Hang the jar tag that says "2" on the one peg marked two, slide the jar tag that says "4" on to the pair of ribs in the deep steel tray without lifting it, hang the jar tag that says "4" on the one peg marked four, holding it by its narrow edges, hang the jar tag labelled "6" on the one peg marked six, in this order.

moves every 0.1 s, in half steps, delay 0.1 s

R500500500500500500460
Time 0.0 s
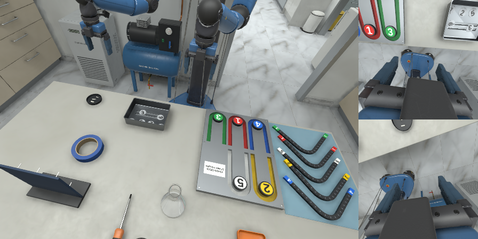C550 R412615446500600500405500531094e467574501 L527605395500600500405500531094e572570458

R513500494500504500460 L512496498496500503500
R536498483498512500460 L530490497493500505500
R557498478496518503460 L550486495487500508500
R571498475496522503460 L562482495483500509500
R579496476496524503460 L571476500481500509500
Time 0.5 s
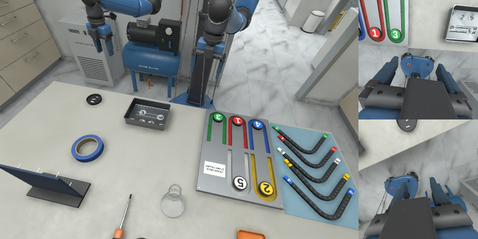C550 R423615441499600498410500543041e473576502 L537603394495599491405498531094e579575463

R585496477496526501466 L576470505479500510500
R588498480496528501500 L577466511477500508500
R587496487494528499500 L576462517477500506500
R582494492494526499500 L573458522479498506500
R577494497496524499500 L568458527478498504500
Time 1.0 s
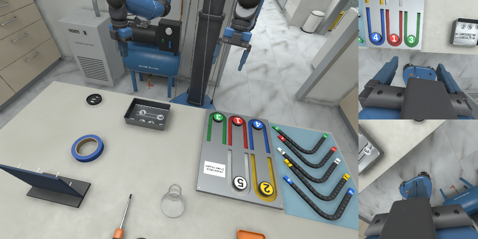C550 R447613437496600494423501564004e485580507 L558593398487595470405497531094e591581477

R569494498496522499500 L559462526480500502500
R557496500495518497500 L551466523484500501500
R537498502498512498500 L533476516490498500500
R514498501 L511490506
hold
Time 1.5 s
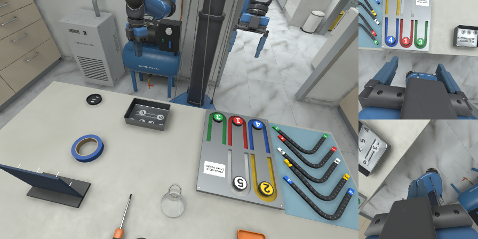C550 R460612438496600492433503575004e489582512 L569585404486590458405500531094e596583487

R498502498500500498500
hold
hold
B502499502
B506498508
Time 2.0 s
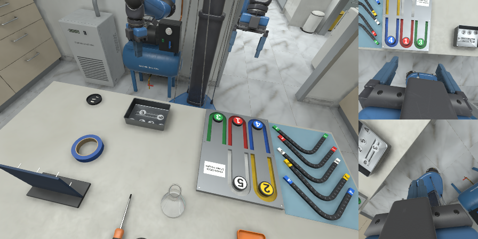C550 R459612437497600492433504574004e489582511 L569585403487590458405500530094e596583487

L500500500 B512495515
B518493522
B524491528
B528489534
B532487538
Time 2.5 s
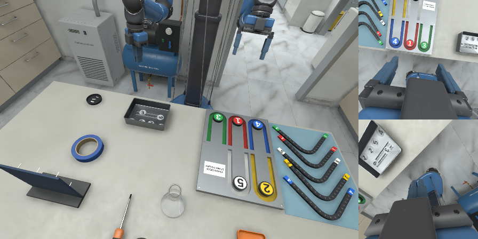C550 R461612420498600492427504568004e484582496 L574585396491590457402500521094e592583482

B534487541
B535487543
R502498500 B535487544
B535487543
B533488539
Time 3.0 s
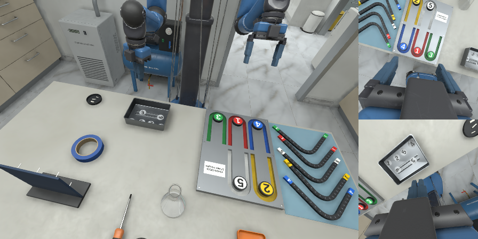C550 R469612389499600491417504555004e478582469 L583585385498590456400500505094e588583472

B529489536
B525490532
B521492526
B515494518
B509496511
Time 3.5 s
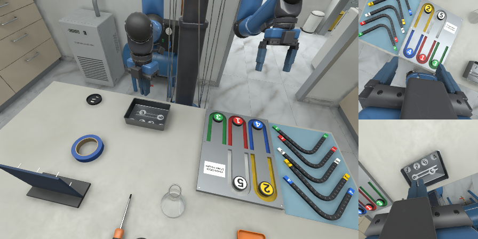C550 R476613369500600492411504545004e477581450 L591585377503590457400500494094e586583465

hold
hold
hold
R500502502 L500502502
R500516500e500516500 L500516500e500516500
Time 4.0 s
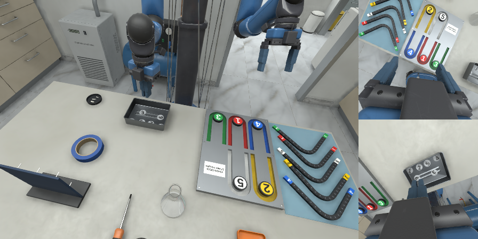C550 R477612369500600491411504545004e477582449 L591585378503590456400500493094e586583465

R500532498e500534498 L500532498e500534498
R500544498e500542500 L500542498e500542500
R500550498e500540502 L500550498e499540506
R500548502e501540504 L500550502e499540508
R500540502e500540502 L500540502e500540502
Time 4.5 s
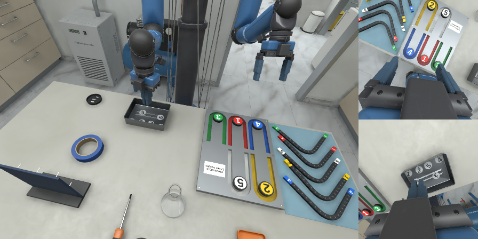C550 R477625368500600492411504545004e477592449 L591598377503590457400500493094e585593466

R500536502e500540500 L500536502e500540498
R500538500e500540500 L500538500e500540498
R500540500e500540500 L500538498e500540498
R500538500e500540500 L500538498e500540498
R500536500e500540498 L500538500e500540498
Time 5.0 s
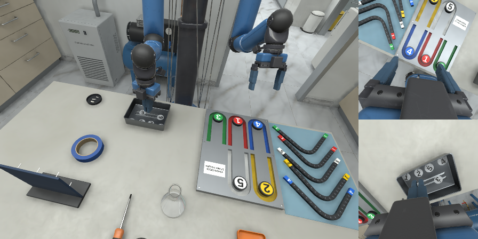C550 R477636368500600491411504545004e477603449 L591608377503590456400500493094e586605466

R500530500e499540496 L500530502e501540494
R500518500e499528496 L500516502e501528492
R500504500
hold
hold
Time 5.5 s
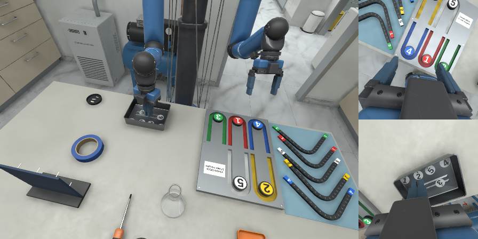C550 R477640368500600491411504545004e477609448 L591612377503590456400500493094e586610465

hold
hold
R507506503502500500500
R515514505504500499500
R521524506508498499500
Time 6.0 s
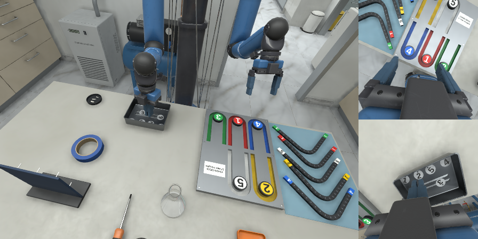C550 R478641369500600493411503545004e478609449 L591613377503590456400500493094e586610465

R524532508511498494500
R517540505512500488500
R506544501511500484500
R498540500508500488500
R498534500503500495500
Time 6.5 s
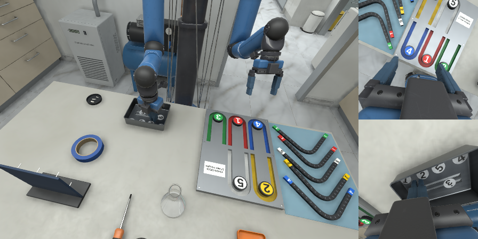C550 R482652370509599503411507545004e477608447 L591613377503590456400500493094e586610465

R500526500
R500516502
R503506506
R506504511
R507504515
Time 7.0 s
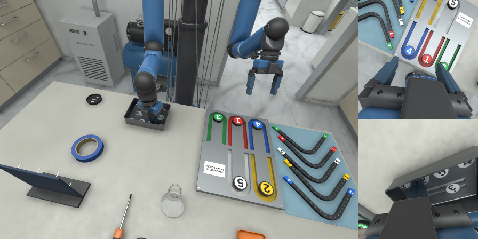C550 R482655371510599503411507545004e477609448 L591613377503590456400500493094e586610465

R509504517
R509504515
R508504513502500498500
R506498509
R501494504502500500530
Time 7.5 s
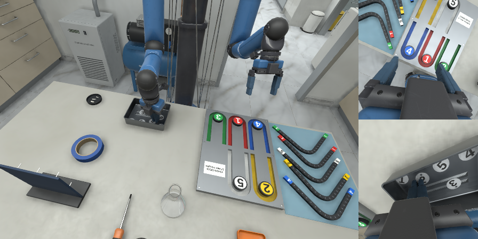C550 R484655374510599503411508544004e477609451 L591613377503590456400500493094e586610465

R491494497499500506500
R482496493496500511500
R480498491494500513500
R482500493496500513533
R489500496497500509500
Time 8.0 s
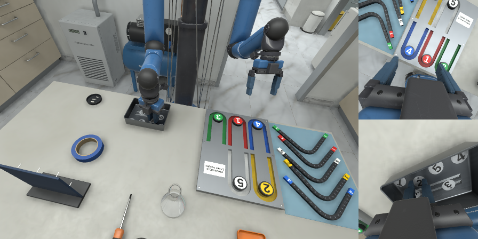C550 R480654372501600501410501544034e478609451 L591613377503590456400500493094e586610465

hold
hold
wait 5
R500500498
hold
R500500500
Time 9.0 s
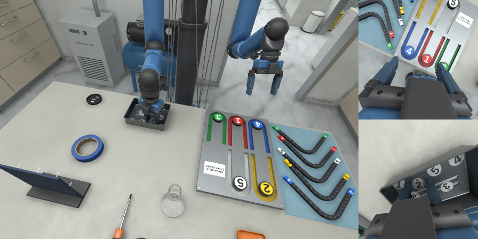C550 R480655372500600500410500544038e478609451 L591613377503590456400500493094e586610465

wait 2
R500500500500506500500
R500500498500510500500
R500502498500512500500
R500504498500510500500
R500508500500506500500
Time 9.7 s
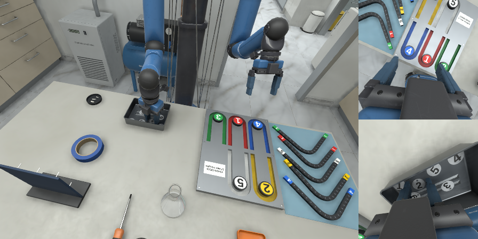C550 R480655372500600500414500551038e478609450 L591613377503590456400500493094e586610465

R500508500
R500506502
hold
hold
R500504500502500500491
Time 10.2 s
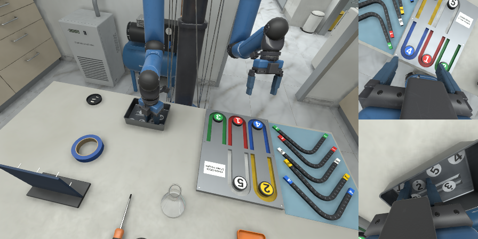C550 R480656371500600500415500552038e478609451 L591613377503590456400500493094e586610465

hold
hold
hold
hold
hold
R500494502
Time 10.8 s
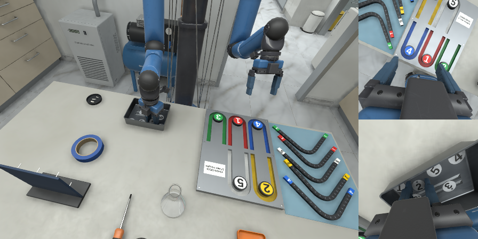C550 R480656371500600500415500552031e478609450 L591613377503590456400500493094e586610465

R500480502500500500500
R500460500496500501500
R498444498492498499500
R486442492487496498500
R473448483485494495500
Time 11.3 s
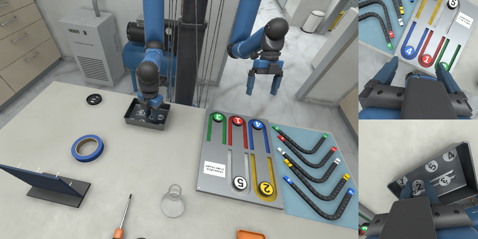C550 R479645371501600494414504551031e478609451 L591613377503590456400500493094e586610465

R459464473484492493500
R449478464484492491500
R445486463482492491500
R443488465482492493500
R443488465482492493500
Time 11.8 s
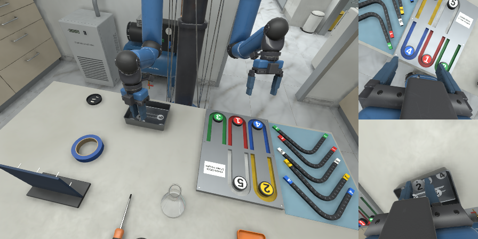C550 R465638361510597479411519542031e474609448 L591613377503590456400500493094e586610465

R443488463481494493500
R443492465481496495500
R443492463481496497500
R443494463481496497500
R443494463479498498500
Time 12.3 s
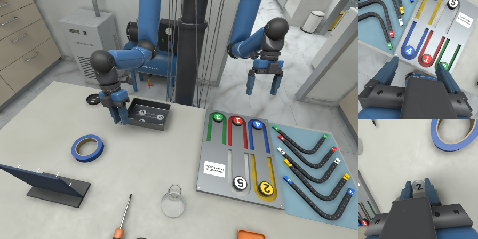C550 R449636351517591463411530533031e468607443 L591613377503590456400500493094e586610465

R443496463479500498500
R445496465480502500500
R445496463480502500500
R445498463480502500500
R442500462480504502500
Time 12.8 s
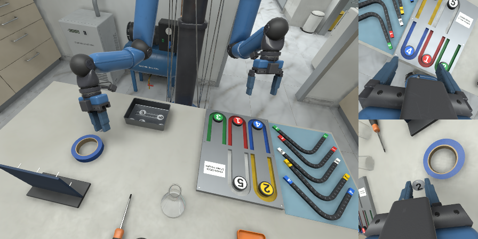C550 R434635340519582446412538527031e462605440 L591613377503590456400500493094e586610465

R444500461480506504500
R446500461480506504500
R446502461480508504500
R446502461481510505500
R446502461483510507500
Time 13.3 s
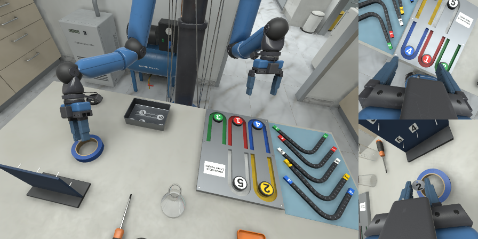C550 R419636329512571431412540526031e456602435 L591613377503590456400500493094e586610465

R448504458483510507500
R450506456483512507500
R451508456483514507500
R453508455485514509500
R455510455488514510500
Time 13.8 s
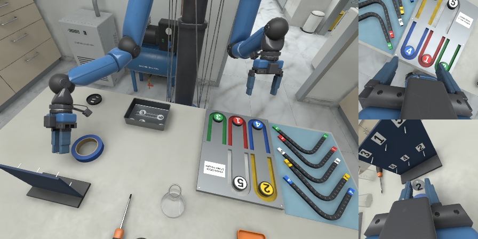C550 R405638316500560420413539529031e451598429 L591613377503590456400500493094e586610465

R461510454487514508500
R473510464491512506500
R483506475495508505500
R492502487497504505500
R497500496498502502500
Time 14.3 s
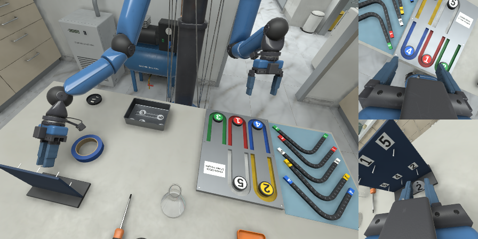C550 R398640308489553416413536534029e448593422 L591613377503590456400500493094e586610465

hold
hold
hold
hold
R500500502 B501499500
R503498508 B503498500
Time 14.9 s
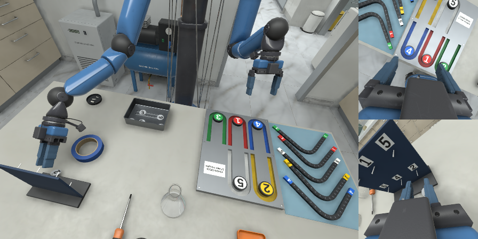C550 R398640308489553416414536535029e448594422 L591613377503590456400500493094e585610465

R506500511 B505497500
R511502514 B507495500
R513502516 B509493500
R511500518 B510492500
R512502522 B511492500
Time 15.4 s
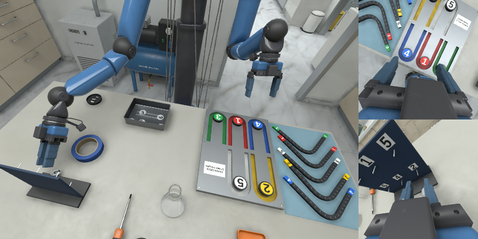C550 R398640308489553416414536535029e448597423 L588613373503590456400500493094e583610460

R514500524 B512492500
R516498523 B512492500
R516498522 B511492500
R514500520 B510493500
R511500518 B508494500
